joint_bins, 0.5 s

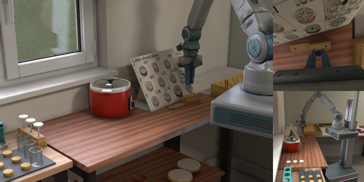R joints 31 39 2 114 -2 27 -6, 466 -219 784, 0 1 -100, -36 -93 -1, 15. Torso joints 484. Base. Camera -369 1484 1343, 53 -79 -31, -83 -55 -1

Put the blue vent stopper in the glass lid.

74 115 119 116 138 151 209 26 128 128 128 128
